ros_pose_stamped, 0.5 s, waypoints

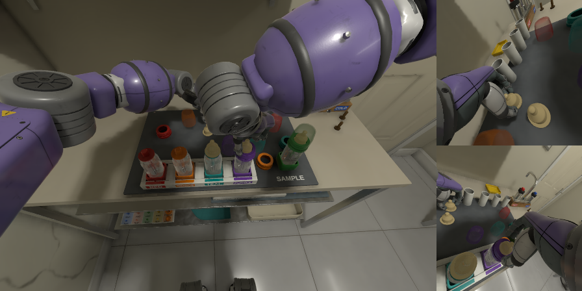R 419 -88 164, 0 0 -100, 68 -73 0, 50, tips 10 15 124, 24 78 126, 7 81 125, -10 43 56. L 662 6 30, 1 0 -100, -66 75 0, 31, tips 15 -23 124, 24 -70 126, 7 -68 125, -10 -40 66. Base. Head -3 53. Camera 166 -3 490, 61 -3 -80, -5 -100 0
right_pose: {position: {x: 0.4193, y: -0.0879, z: 0.1639}, orientation: {x: 0.930, y: 0.367, z: -0.001, w: 0.001}}
right_gripper: {position: 0.0500}
right_thumb: {thumb_x: 0.0100, thumb_y: 0.0146, thumb_z: 0.1242}
right_index: {index_x: 0.0244, index_y: 0.0784, index_z: 0.1255}
right_middle: {middle_x: 0.0069, middle_y: 0.0807, middle_z: 0.1254}
right_ring: {ring_x: -0.0100, ring_y: 0.0431, ring_z: 0.0559}
left_pose: {position: {x: 0.6621, y: 0.0055, z: 0.0301}, orientation: {x: -0.354, y: 0.935, z: 0.000, w: 0.003}}
left_gripper: {position: 0.0314}
left_thumb: {thumb_x: 0.0151, thumb_y: -0.0227, thumb_z: 0.1243}
left_index: {index_x: 0.0236, index_y: -0.0699, index_z: 0.1257}
left_middle: {middle_x: 0.0067, middle_y: -0.0683, middle_z: 0.1254}
left_ring: {ring_x: -0.0100, ring_y: -0.0404, ring_z: 0.0658}
base: {forward: 0.0000, left: 0.0000, turn_left: 0.000}
head: {pan: -0.048, tilt: 0.920}

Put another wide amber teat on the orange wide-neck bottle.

right_pose: {position: {x: 0.4236, y: -0.1010, z: 0.1911}, orientation: {x: 0.803, y: 0.596, z: 0.000, w: 0.001}}
right_gripper: {position: 0.0651}
right_thumb: {thumb_x: 0.0140, thumb_y: 0.0066, thumb_z: 0.1243}
right_index: {index_x: 0.0234, index_y: 0.0864, index_z: 0.1255}
right_middle: {middle_x: 0.0060, middle_y: 0.0864, middle_z: 0.1255}
right_ring: {ring_x: -0.0100, ring_y: 0.0400, ring_z: 0.0650}
left_pose: {position: {x: 0.6611, y: 0.0054, z: 0.0399}, orientation: {x: -0.350, y: 0.937, z: -0.001, w: 0.004}}
left_gripper: {position: 0.0132}
left_thumb: {thumb_x: 0.0160, thumb_y: -0.0369, thumb_z: 0.1216}
left_index: {index_x: 0.0228, index_y: -0.0599, index_z: 0.1239}
left_middle: {middle_x: 0.0057, middle_y: -0.0611, middle_z: 0.1235}
left_ring: {ring_x: -0.0100, ring_y: -0.0404, ring_z: 0.0638}
base: {forward: -0.0001, left: 0.0000, turn_left: 0.000}
